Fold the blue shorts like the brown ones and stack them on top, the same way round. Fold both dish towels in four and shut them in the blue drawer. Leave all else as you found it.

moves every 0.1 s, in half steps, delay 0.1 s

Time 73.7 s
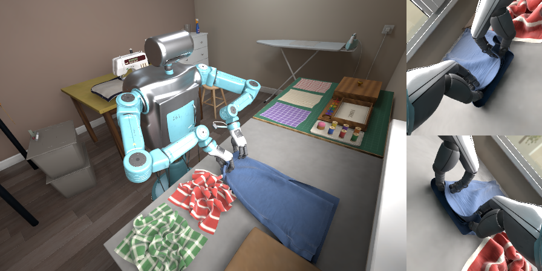C536 R517665409502600500594498466000t517548619i521561625m504557623e438615368 L536665432501600498450502587014t516465625i521437625m504436626e564614515

Lt500494499
R500506498 Lt499492499
Rt503526485 Lt499493499
Ri498473487
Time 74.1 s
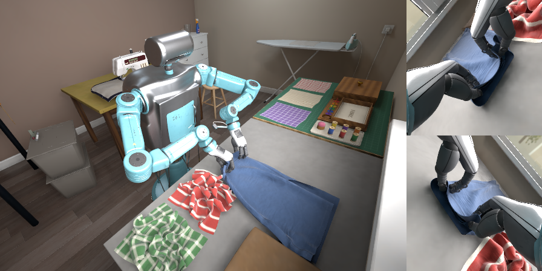C536 R517665409502600500594498466000t518548619i522560625m504557623e438615368 L536665431501600498450502587008t516459625i521437625m504436625e564614515

Rm501491496 Lt499496500
Lt500495498i500503499
Lt502481491i499513496m500507498
R500508496 Lt504465481i499525490m500514495
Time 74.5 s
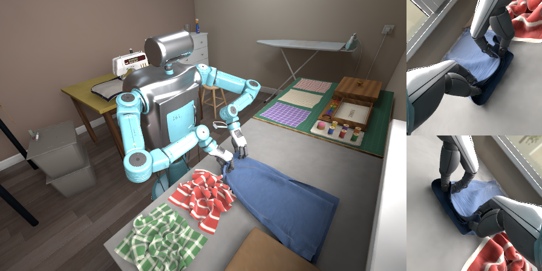C536 R517665409502600500594498466000t517549620i521561625m504557623e438615368 L536665431501600498450502587004t516455625i521437625m504436625e564614515

Lt505461476i498529487m500516493
hold
Li492523489m501514494
Li495525488
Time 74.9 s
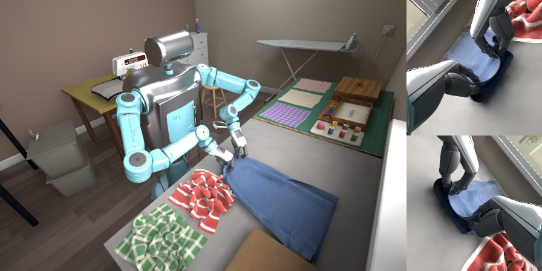C536 R517665409502600500594498466000t517549620i521561625m504557623e438615368 L536665431500600498450502587000t515451623i525441625m503438624e564614515

Lt507464478
Li499526488
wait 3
R500504498 L504504502
R500498498 L504498504
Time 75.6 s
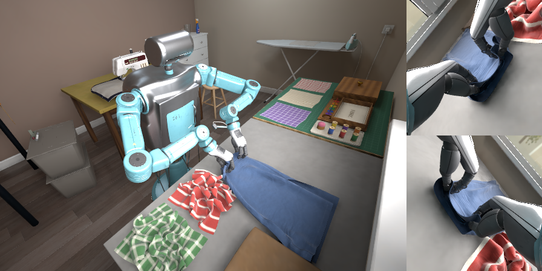C536 R517665409502600500594498466000t517549620i521561625m504557623e438615368 L536665431500600498450502587000t513451623i522440625m504438624e564614515

R500488500 L504488506502498498500
R502476504498500500500 L504476506
R502462508496500498500i499472487 L504462508500500496500
R502454508 L504454510498500496500
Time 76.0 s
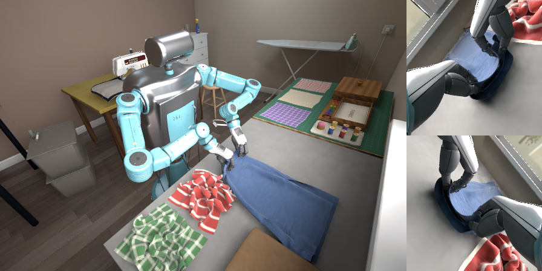C536 R517661409502600499594498466000t517549620i521561625m504557623e439614368 L536661432502600499450502586000t513451623i522440625m504439624e565613515

R504450510496502498500 L506452510498500496500
R506452512496500498500t503526484 L506452512498500496500
R506452512496500496500m500490495e520474502 L508450514498500496500
R506452514496500496500e522472502 L508450516496500496500
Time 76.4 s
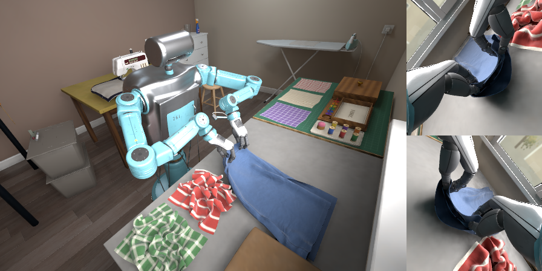C536 R518651412504600496594495466000t517549620i521561625m504557623e443610368 L538651435505600497450505587000t513451623i522440625m504439624e566608517

R510452516494500494500 L510452518496500494500
R512452518494500494500 L512454518496500494500e508470518
R510454516496500496500m502491496 L512452516496500494500e506468518
R510452514496500496500 L510452516496500496500e506470520
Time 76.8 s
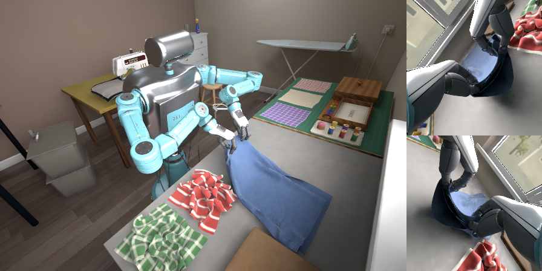C536 R521641415508599493593490466000t517549620i521561626m503556623e448605369 L540641438509599494451510586000t513451623i522440625m504439624e568602520

R510452512496500494500 L510452514496500496500
R510454512496500494500i499471486 L512452512496500494500
R512452508494500494500 L512452508496500494500
R512454506494500496500 L512454506496500494500
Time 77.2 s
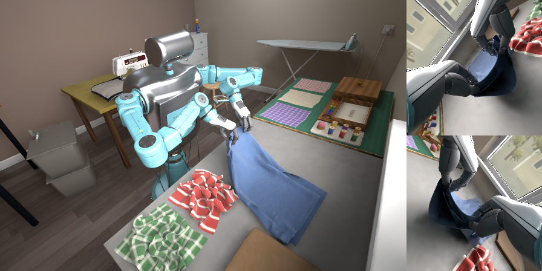C536 R523630417512599490593485466000t517549620i521561626m505556624e453599370 L542630441513599490451514586000t513451623i522440625m504439624e569597524

R512460504496500496500 L512460504496498496500
R510468502498500496500 L510468504
R506478500498500498500 L506478502498500498500
R504488500 L504486500
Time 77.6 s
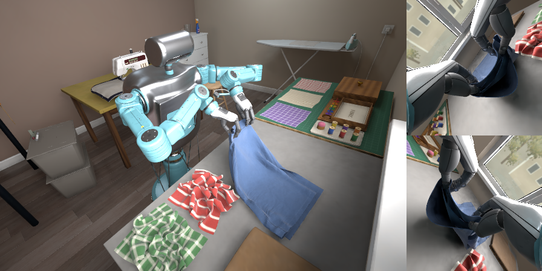C536 R525622418515598487592482467000t517549620i521561626m505556624e456595372 L545622442515598488451518585000t513451623i522440625m504439624e569593526

R502494500
hold
hold
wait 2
B505499500
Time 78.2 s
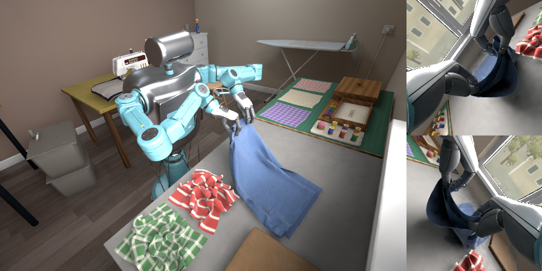C536 R526621418515598487593482467000t517549620i521561626m505556624e457594372 L545621441515598488451518585000t513451623i522440625m504439624e569592526

B517497499
R502502498 L502500498 B531495498
R504504496500500500500 B541493497
B543492497
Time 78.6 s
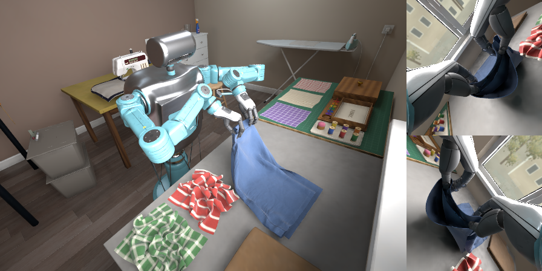C536 R530621413515598487592481467000t517549620i521561626m505556624e461594367 L549621436516598487451519585000t513451623i522440625m504439624e574592521

B535494497
B519497498
hold
hold
